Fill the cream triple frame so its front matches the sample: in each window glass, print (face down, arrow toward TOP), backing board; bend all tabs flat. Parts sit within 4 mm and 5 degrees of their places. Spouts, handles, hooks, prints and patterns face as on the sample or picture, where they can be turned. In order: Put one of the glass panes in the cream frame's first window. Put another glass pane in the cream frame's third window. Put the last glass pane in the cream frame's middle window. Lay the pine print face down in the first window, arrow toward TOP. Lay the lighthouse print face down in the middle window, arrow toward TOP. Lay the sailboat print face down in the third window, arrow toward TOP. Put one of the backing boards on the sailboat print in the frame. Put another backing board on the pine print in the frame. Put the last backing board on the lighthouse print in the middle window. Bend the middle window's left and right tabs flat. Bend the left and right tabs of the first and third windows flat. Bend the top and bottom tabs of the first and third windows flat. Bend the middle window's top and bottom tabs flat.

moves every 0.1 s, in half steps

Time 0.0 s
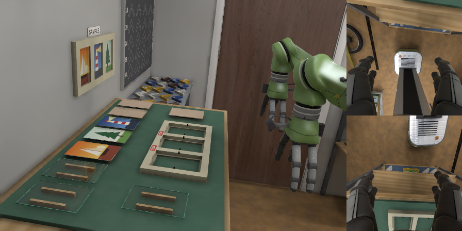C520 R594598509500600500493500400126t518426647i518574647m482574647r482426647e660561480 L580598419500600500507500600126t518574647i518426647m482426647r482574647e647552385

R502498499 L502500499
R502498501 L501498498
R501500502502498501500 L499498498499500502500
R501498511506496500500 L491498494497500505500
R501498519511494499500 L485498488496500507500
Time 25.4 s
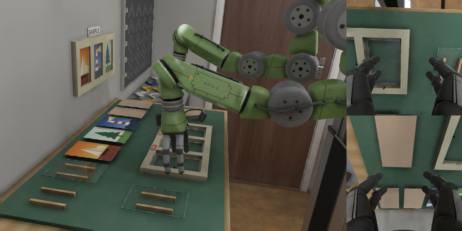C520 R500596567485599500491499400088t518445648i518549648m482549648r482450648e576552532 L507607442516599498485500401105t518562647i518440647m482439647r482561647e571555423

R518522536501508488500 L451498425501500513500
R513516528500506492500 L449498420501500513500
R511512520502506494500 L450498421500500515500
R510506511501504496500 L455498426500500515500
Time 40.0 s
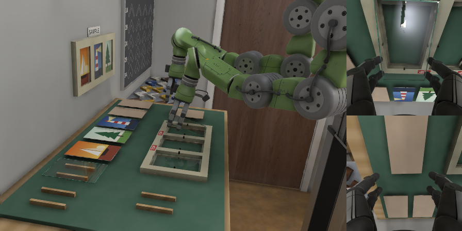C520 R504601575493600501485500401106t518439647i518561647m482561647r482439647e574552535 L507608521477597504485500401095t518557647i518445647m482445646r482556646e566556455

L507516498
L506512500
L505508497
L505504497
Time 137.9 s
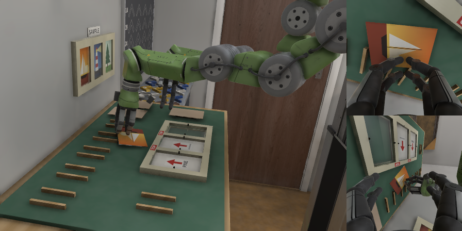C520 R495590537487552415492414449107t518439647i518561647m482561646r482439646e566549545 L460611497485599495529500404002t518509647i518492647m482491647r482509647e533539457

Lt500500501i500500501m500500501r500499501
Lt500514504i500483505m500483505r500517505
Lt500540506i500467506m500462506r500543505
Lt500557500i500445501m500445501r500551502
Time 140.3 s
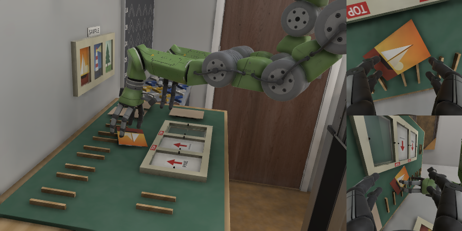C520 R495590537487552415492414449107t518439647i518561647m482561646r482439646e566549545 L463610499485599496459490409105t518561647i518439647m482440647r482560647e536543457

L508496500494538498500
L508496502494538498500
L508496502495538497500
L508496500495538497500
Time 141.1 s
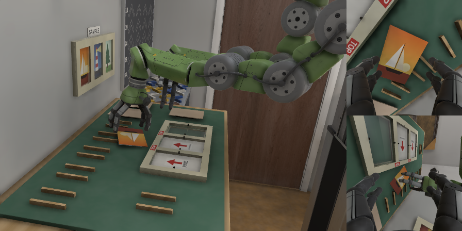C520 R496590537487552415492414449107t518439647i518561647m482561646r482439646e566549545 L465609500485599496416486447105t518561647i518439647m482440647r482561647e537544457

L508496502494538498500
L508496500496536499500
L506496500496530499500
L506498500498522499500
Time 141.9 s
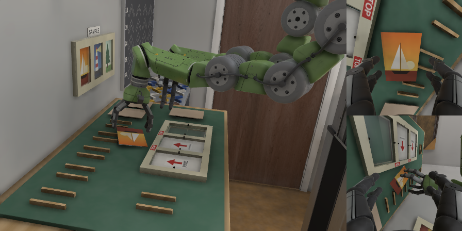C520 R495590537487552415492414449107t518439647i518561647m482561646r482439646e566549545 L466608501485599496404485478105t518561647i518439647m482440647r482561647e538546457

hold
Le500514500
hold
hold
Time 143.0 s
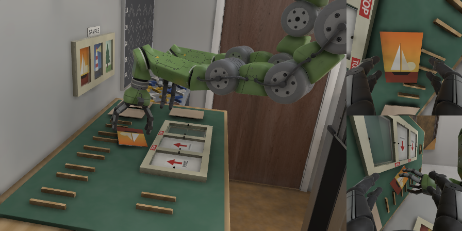C520 R496590537487552415492414449107t518439647i518561647m482561646r482439646e566549545 L467611501485599497404484479105t518561647i518439647m482440647r482561647e539548457

L501524498
L501522498
L502514499
L503506497
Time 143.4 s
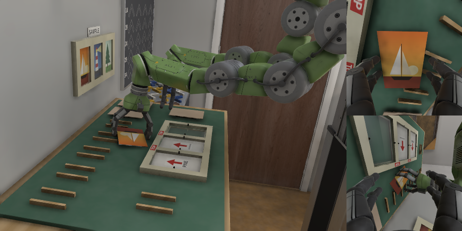C520 R495590537487552415492414449107t518439647i518561647m482561646r482439646e566549545 L466616501485599497404484479105t518561647i518439647m482440647r482561647e538549457

L501500496
L497500495
L491500496
L483500493i500501500
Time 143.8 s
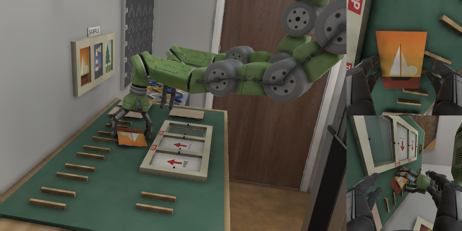C520 R496590537487552415492414449107t518439647i518561647m482561646r482439646e566549545 L465616501485599497404484479107t518561647i518437646m482439647r482561647e537549457

L480500491i500502500
L478500490i500503501
L479500492i500503501
L479498492i500503501
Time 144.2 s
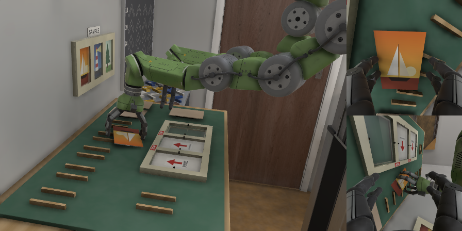C520 R496590537487552415492414449107t518439647i518561647m482561646r482439646e566549545 L461616500485599497403485479108t518561647i518436646m482438646r482561647e533545458

L479500492i500505501m500502501
L479500492
L480500491
L480500491
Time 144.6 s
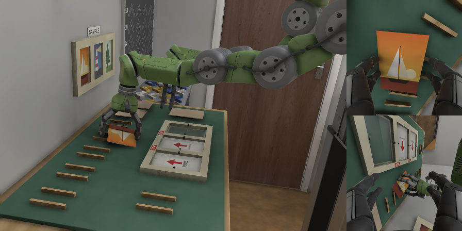C520 R496590537487552415492414449107t518439647i518561647m482561646r482439646e566549545 L456616499485599497404485479106t518561647i518439646m482437646r482561647e529541459

L484500492
L487500495i500503501m500504501
L493500496m500504500
L499498496m500505500
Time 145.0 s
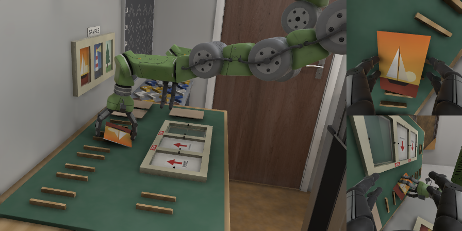C520 R496590537487552415492414449107t518439647i518561647m482561646r482439646e566549545 L453616498485599497403485479106t518561647i518438647m482437647r482561647e526537459

L503486497
L507474498m500501500
L510466494500500500500i500500499m500499500
L512468485501500496500i500498499m500498500
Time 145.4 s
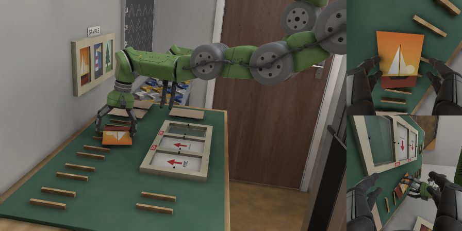C520 R495590537487552415492414449107t518439647i518561647m482561646r482439646e566549545 L453612498485599497404485479103t518561647i518441647m482441646r482561647e528538459

L511478472503500490500
L513492460504500486500
L514502454504500485500
L512502456504500485500
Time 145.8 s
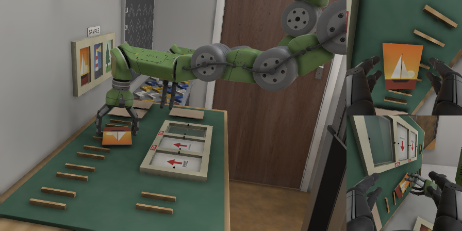C520 R496590537487552415492414449107t518439647i518561647m482561646r482439646e566549545 L455610491493600499403493478105t518561647i518439646m482439646r482561647e527538454

L511500468503500488500
L508498479502500492500
hold
Re496498501 L503496495e496502501
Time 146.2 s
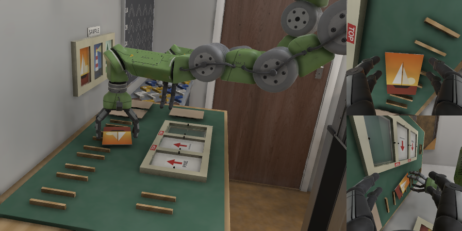C520 R495590537487552415492414449107t518439647i518561647m482561646r482439646e566549545 L456610487500600501402500478105t518561647i518439646m482439646r482561647e526538451

hold
hold
hold
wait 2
L505498497
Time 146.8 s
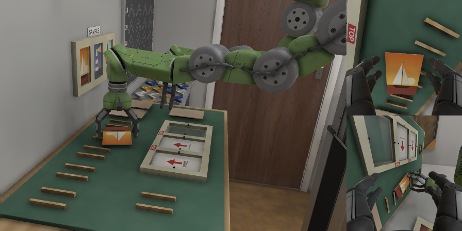C520 R495590537487552415492414449107t518439647i518561647m482561646r482439646e566549545 L456610487500600501402500478105t518561647i518439646m482439646r482561647e526539451

hold
hold
L503498497
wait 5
L503504497500502500500
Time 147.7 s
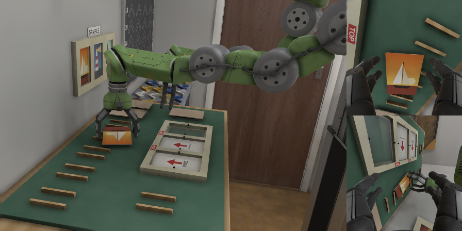C520 R495590537487552415492414449107t518439647i518561647m482561646r482439646e566549545 L456610487500600501402500478105t518561647i518439646m482439646r482561647e526539451

L502508499500504500500
L502514499500506500500
L502518499500508500500
L504522499
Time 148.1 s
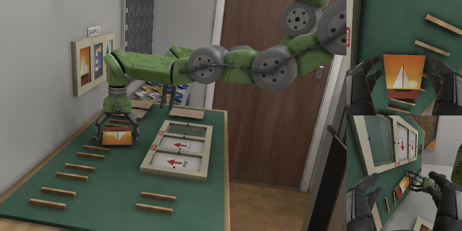C520 R495590537487552415492414449107t518439647i518561647m482561646r482439646e566549545 L456613487500600500402500482105t518561647i518439646m482439646r482561647e525539452

L504520499
L503518497
L503512497
L503504497
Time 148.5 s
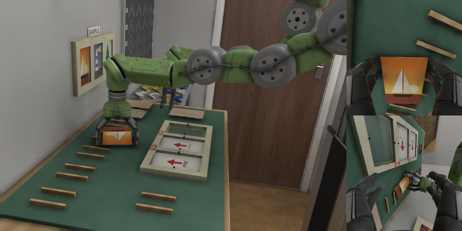C520 R495590537487552415492414449107t518439647i518561647m482561646r482439646e566549545 L456617487500600500401500483105t518561647i518439646m482439646r482561647e525540452

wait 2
Lt500494500i500506500m500505500r500495500
hold
Li500506500m500505500r500495500
Lt500503500i500501500m500501500r500495500
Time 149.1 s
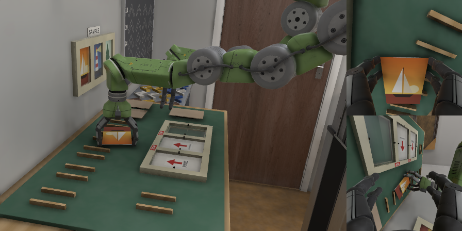C520 R495590537487552415492414449107t518439647i518561647m482561646r482439646e566549545 L456617487500600500401500483097t518557647i518443646m482443646r482557646e525540452

Lt500500501i500505501m500505501r500495501
Lt500496501i500509501m500508501r500492501
L505494497t500496500m500509501
L505488497
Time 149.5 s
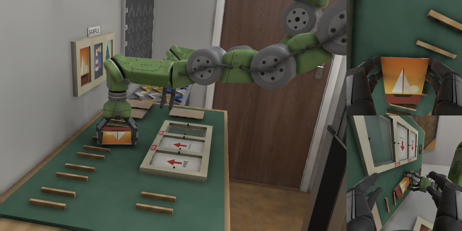C520 R495590537487552415492414449107t518439647i518561647m482561646r482439646e566549545 L456617487500600500401500483095t518557647i518445647m482445647r482556647e525540452

L503478497t500497500m500507501r500492501
L503468497i500506501
L503466497
L505472497
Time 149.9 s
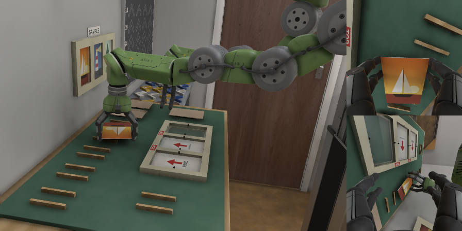C520 R495590537487552415492414449107t518439647i518561647m482561646r482439646e566549545 L456612487500600500401500483096t518557647i518445647m482445647r482556647e525539452

L505484497
hold
hold
L503498497
hold
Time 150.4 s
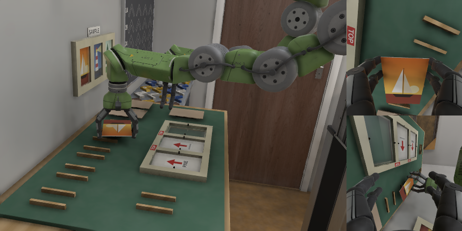C520 R495590537487552415492414449107t518439647i518561647m482561646r482439646e566549545 L456610487500600500401500483096t518557647i518445647m482445647r482556647e525538452

L503494497
R503496497 L503490497
R502496494499502498500 L505482497
R502494492497504495500 L507476496502500501500
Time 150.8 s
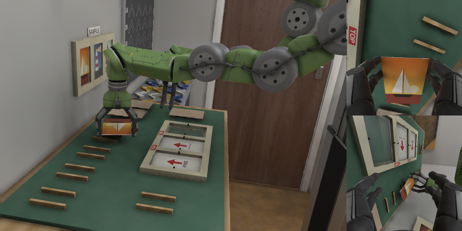C520 R495589537487551415491414449107t518439647i518561647m482561646r482439646e566549545 L456608487500600500401500483096t518557647i518445647m482445647r482556647e526538451

R503490488496504493500e498502499 L509474496506502500500
R504488486494506490500e499506498 L509478496511502499500
R503486482493508486500e499506496 L514482495513502497500
R502482478490510483500 L518486494518504496500e512522478
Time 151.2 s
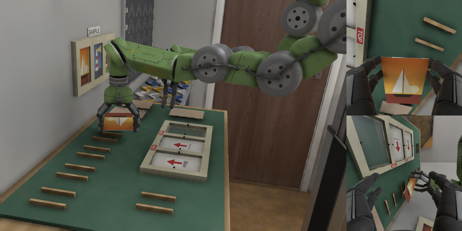C520 R495588535487549414484413453107t518439647i518561647m482561646r482439646e567549544 L458604487500600505401501484096t518557647i518445647m482445647r482556647e528538449

R500478475489512480500e499500498 L520486495521504497500e513528473
R501476471487512478500 L522486493526504496500
R502472469484514473500e503500490 L524480494530506497500
R503470466483514471500 L529480493534508497500
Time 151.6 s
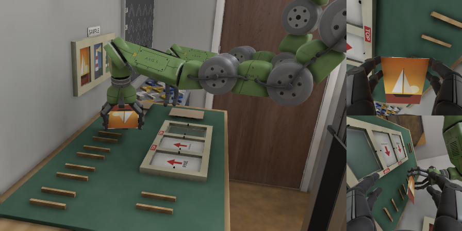C520 R495582529486543411464414465107t518439647i518561647m482561646r482439646e568549542 L462601487503597524401506489096t518557647i518445647m482445647r482556647e532544442

R501470463483514469500 L530476495536508495500
R501470463481514468500e503506488 L531478494538506496500
R501470465481514468500e505514489 L531478492540506498500
R501470465481512468500 L533478494540506498500
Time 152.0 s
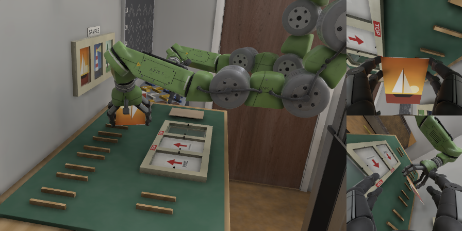C520 R495577523486535407444420478107t518439647i518561647m482561646r482439646e570550539 L468597487506588546401510495096t518557647i518445647m482445647r482556647e538550433

R501468465481510468500 L532476496540508498500
R501468465482510466500e503502488 L533480494540508498500
R501470465482510466500e505508487 L533480494540506498500
R501470463482510466500 L532480496540504498500
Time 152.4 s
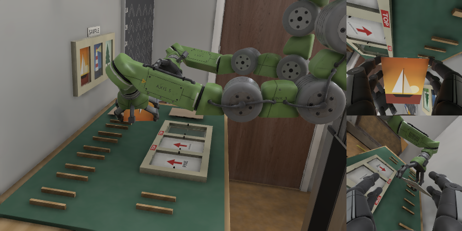C520 R494569514485525404423437495107t518439647i518561647m482561646r482439646e571550536 L475591486511569572401511504096t518557647i518445647m482445647r482556647e544556427

R501468465482508466500 L532478496542504499500
R503470466482506466500e503502488 L532480496541506500500
R503470466480506466500e505510487 L532480496539506500500e523516483
R501470465482506466500 L532480496539504500500
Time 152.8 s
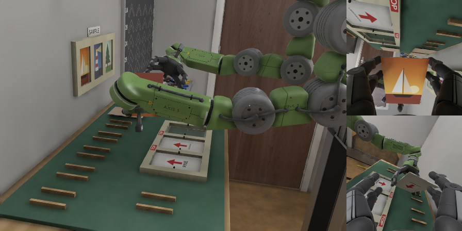C520 R494563507485516402409459507107t518439647i518561647m482561646r482439646e573550533 L482586486513545588401509510096t518557647i518445647m482445647r482556647e550560422

R500470467481504468500 L532480498539502500500
R502472469483504471500e503508488 L532484498537502499500e512516493
R501476471484504473500e505512489 L529482499535502501500e518516494
R501478473486502476500e503506490 L525484498531502502500e516516496
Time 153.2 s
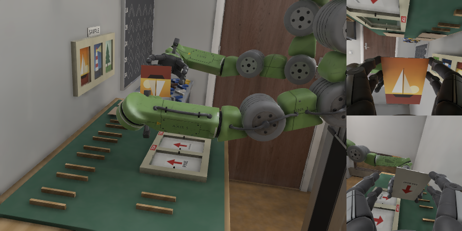C520 R494557500485507401403481514107t518439647i518561647m482561646r482439646e574551530 L488581486515520597401506514096t518557647i518445647m482445647r482556647e556564420

R502482478489500479500e502502492 L521486497527502501500e513516497
R502484484490500483500e502504494 L519488499523502500500
R502488486493500486500e501508496 L516492500518500501500e502506499
R503490488494500490500 L512492501514500502500
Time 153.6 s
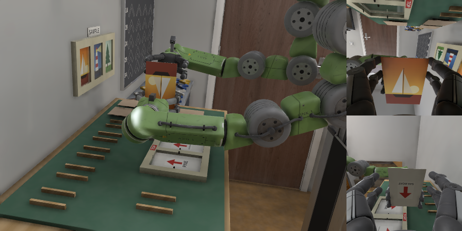C520 R494554496485502401401496515107t518439647i518561647m482561646r482439646e575552529 L492578486515503599401503515096t518557647i518445647m482445647r482556647e559566420

R502492492496500493500 L510494501510500501500
L508496500506500500500
R502496499 L506498500504500501500
hold
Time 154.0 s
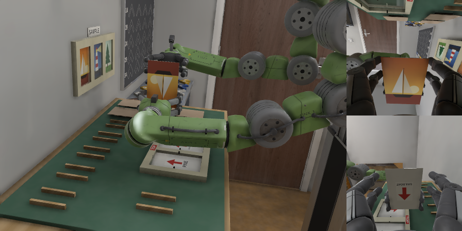C520 R494553496485500401401500515107t518439647i518561647m482561646r482439646e575552528 L493577486515498599401501515096t518557647i518445647m482445647r482556647e560567420

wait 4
R502500501 L502498501
L501498502
hold
hold
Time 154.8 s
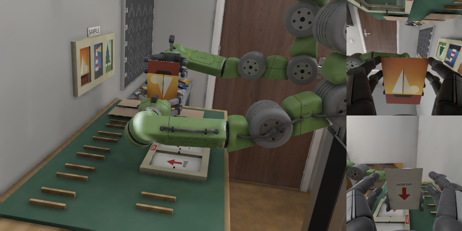C520 R494553496485500401401500515107t518439647i518561647m482561646r482439646e575552528 L493577486515498599401501515096t518557647i518445647m482445647r482556647e560567420

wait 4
R503498495
R503498488
R501496482
R499496479499500498500
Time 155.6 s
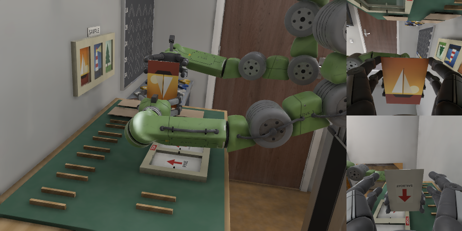C520 R494552494485500401401500515107t518439647i518561647m482561646r482439646e575552528 L493577486515498599401501515096t518557647i518445647m482445647r482556647e560567420

R500498475
R500500475
R501500480
R501498488
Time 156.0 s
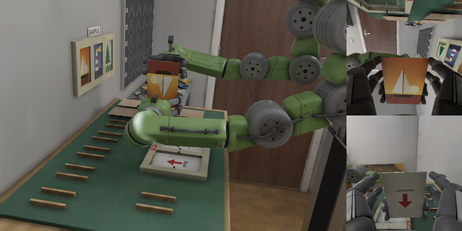C520 R493552489485500401401501515107t518439647i518561647m482561646r482439646e576553526 L493577486515498599401501515096t518557647i518445647m482445647r482556647e560567420

R502498494
hold
hold
Rt500503500i500498500m500497500r500504500
Rt500505500i500496500m500495500r500506500
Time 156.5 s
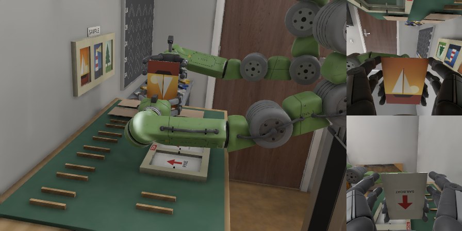C520 R493552488485500401401501515106t518439647i518561647m482560646r482440646e576553526 L493577486515498599401501515096t518557647i518445647m482445647r482556647e560567420

Rt500505500m500494500r500506500
Ri500496500m500494500r500506500
Rt500502500i500496499m500499500r500501500
Rt500497500i500496500
Rt500501501i500496501m500493501r500507501
Rt500504501i500494501m500490501r500511501
Ri500494501
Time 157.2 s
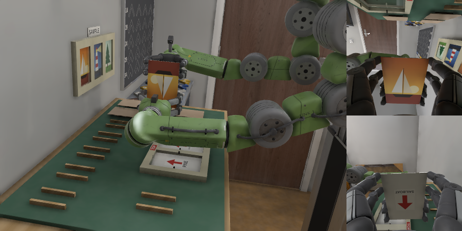C520 R493552488485500401401501515097t518443647i518556647m482556646r482444646e576553526 L493577486515498599401501515096t518557647i518445647m482445647r482556647e560567420

Ri500493501r500510501
hold
hold
Lt500498500i500503500m500503500r500496500
Lt500499500i500500501m500500501r500500501
Lt500501500i500499500m500499500r500501500
Lt500502500i500499500m500499500r500502500
Lt500503500i500498500m500498500r500502500
Lt500503500i500497500m500497500r500503500
Lt500504500i500495500m500496500r500504500
Lt500502500
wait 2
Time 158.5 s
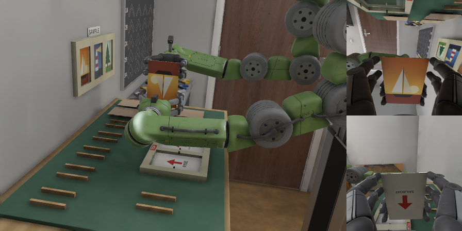C520 R493552488485500401401501515097t518443647i518556647m482556646r482444646e576553526 L493577486515498599401501515107t518562647i518439647m482439647r482562647e560567420

L502500494m500499500
R502500499502500501500 L501500488
R504500501503500503500 L498500477
R506502502505500503500 L497500464499500498500
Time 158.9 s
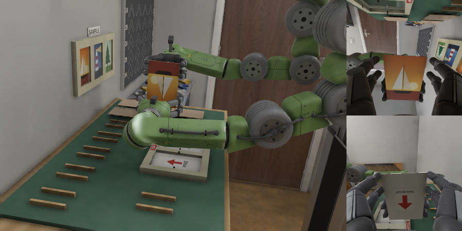C520 R493553488485501401401500515097t518443647i518556647m482556646r482444646e576553526 L492578483515498599401501515107t518562647i518439647m482438647r482562647e559567419

R507506504507500506500 L496500460495500495500
R511510505511498507500 L498502468491500494500
R514512508514498510500 L498502475487500493500
R516514510517498513500 L499504479486500490500
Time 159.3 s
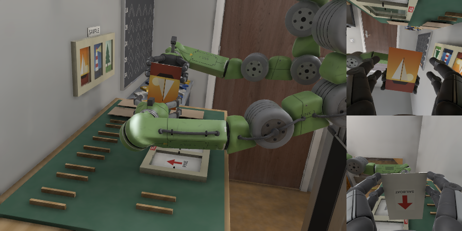C520 R495555490486509401401493514097t518443647i518556647m482556646r482444646e577553526 L491578476515504599401508514107t518562647i518439647m482438647r482562647e559566417

R518518511521496514500 L498504477482498489500
R519520513523494516500 L498506475479496486500
R523524514526492517500 L497506470475496483500
R525526515528490520500 L495508464472494480500
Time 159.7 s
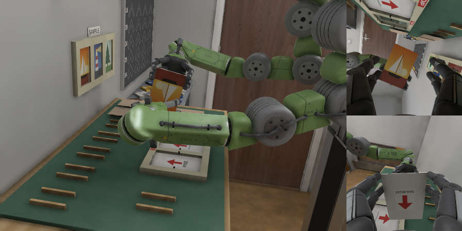C520 R499561493488525404403479507097t518443647i518556647m482556646r482444646e579552526 L490581470513519597403521509107t518562647i518439647m482438647r482562647e559564415

R525526517530490520500 L494508461470492480500
R526528517530488520500 L496510462470492480500
R526528517532486521500 L496512462468490479500
R527530515530484518500 L496512462468488479500
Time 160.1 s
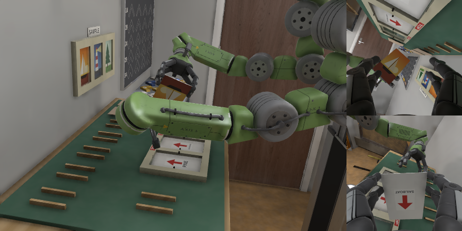C520 R504568497491544411407464492097t518443647i518556647m482556646r482444646e581552525 L488584462511539592407536496107t518562647i518439647m482438647r482562647e558560414

R525528515530484518500 L496510462468488481500
R525528517530484518500 L496508462468486481500
R526528517530482518500 L494508461470484482500
R527530515529480516500 L496512462470484482500
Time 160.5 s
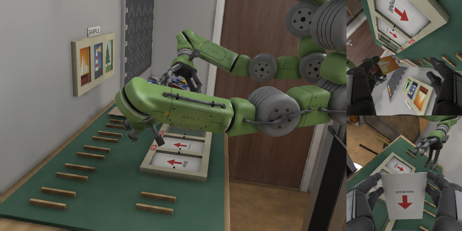C520 R510575501495562421415456472097t518443647i518556647m482556646r482444646e584552524 L487587453508557582414546476107t518562647i518439647m482438647r482562647e558556413

R525530515529480516500 L496510462469482484500
R525530515529478514500 L496510462469482486500
R526530517529478514500 L496512462469480486500
R526530517529476514500 L496510462469478486500
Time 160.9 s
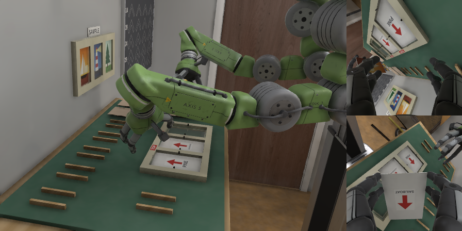C520 R515582505498577436426456449097t518443647i518556647m482556646r482444646e586553522 L485590444505573568425547454107t518562647i518439647m482438647r482562647e558554413

R527530515528476511500 L496510462471478486500
R525530515529476510500 L495512464470478488500
R525532515529476510500 L495512464470476490500
R525532515527474509500 L493510463470476490500
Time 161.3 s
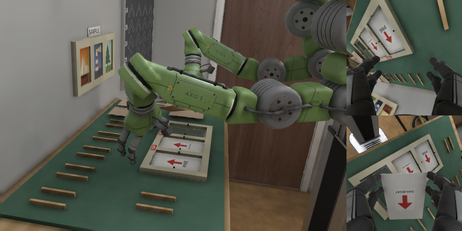C520 R520589508502588453440464429097t518443647i518556647m482556646r482444646e590555520 L483593436501586551439541432107t518562647i518439647m482438647r482562647e558552413

R527530515527472507500 L496512462471474492500
R527528515528472505500 L496512462471474492500
R527528515526472503500 L496512462472474495500
R525530515526474503500 L495512464472474497500
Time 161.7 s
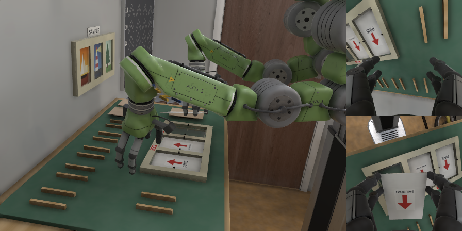C520 R525596512507596472458477412097t518443647i518556647m482556646r482444646e594556518 L482596427498595532456528415107t518562647i518439647m482438647r482562647e558552414

R523528514524474502500 L497512466472472497500
R521526514520476501500 L496510468474474497500
R520522511518480501500 L495510470477476500500
R516520508516482500500 L496508474481480501500
